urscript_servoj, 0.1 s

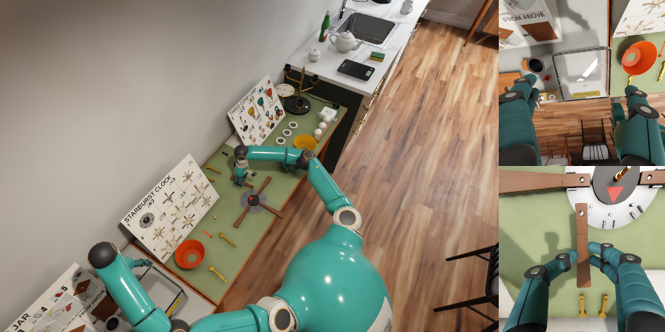R joints 117 55 -75 70 94 -92 -61, 637 -184 52, 0 0 -100, -22 98 0, 13, tips 0 -14 145, 12 16 147, -12 17 147. L joints 157 89 -104 63 -73 113 -84, 519 480 291, 0 0 -100, 0 -100 0, 126, tips 0 75 145, 12 -74 147, -12 -74 147. Torso joints 325. Base. Camera 34 411 1298, 41 -44 -80, -73 -68 0
servoj([2.0439, 0.9555, -1.3012, 1.2269, 1.6470, -1.6066, -1.0635]) # right
rq_move(228) # right
set_thumb([0.000, -0.014, 0.145]) # right
set_index([0.012, 0.016, 0.147]) # right
set_middle([-0.012, 0.017, 0.147]) # right
servoj([2.7439, 1.5452, -1.8167, 1.1025, -1.2780, 1.9801, -1.4673]) # left
rq_move(0) # left
set_thumb([0.000, 0.075, 0.145]) # left
set_index([0.012, -0.074, 0.147]) # left
set_middle([-0.012, -0.074, 0.147]) # left
set_torso([0.325])
set_base([0.000, 0.000, 0.0000])

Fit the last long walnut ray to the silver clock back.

servoj([2.0464, 0.8839, -1.2925, 1.2213, 1.6357, -1.6048, -0.9851]) # right
rq_move(255) # right
set_thumb([0.000, -0.004, 0.141]) # right
set_index([0.012, 0.008, 0.144]) # right
set_middle([-0.012, 0.008, 0.144]) # right
servoj([2.7443, 1.5454, -1.8163, 1.1036, -1.2775, 1.9802, -1.4662]) # left
